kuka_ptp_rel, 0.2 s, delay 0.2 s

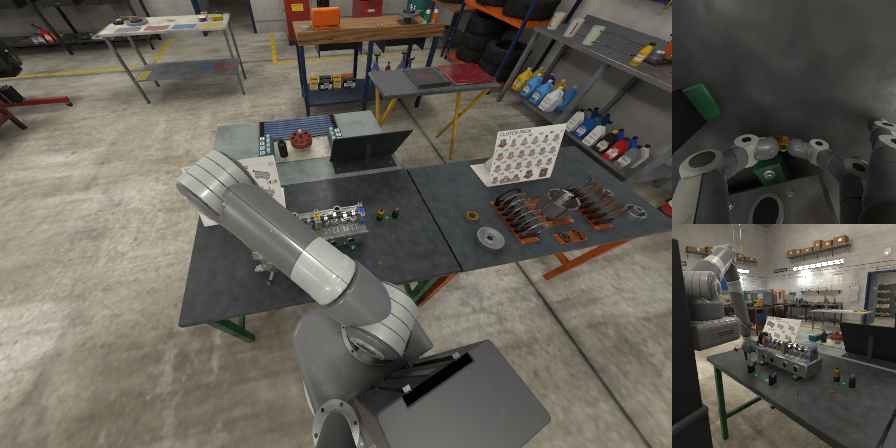R joints -34 56 -10 119 -40 0 16, 490 152 15, 16 -7 -98, 60 80 4, 9, tips 0 -19 158, 30 112 167, 0 14 160, -30 106 171. Torso joints 901. Base. Head -26 55. Camera 5 125 959, 52 -26 -82, -44 -90 0

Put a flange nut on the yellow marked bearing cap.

PTP_REL {A1 4.44, A2 -8.38, A3 4.96, A4 3.16, A5 -1.20, A6 7.10, A7 -4.66}
GRIP(0.0)
SET_index({index_x 0.0, index_y -0.9, index_z 0.5})
SET_middle({middle_x 0.0, middle_y 0.9, middle_z 0.2})
SET_ring({ring_x 0.0, ring_y 2.7, ring_z -0.7})
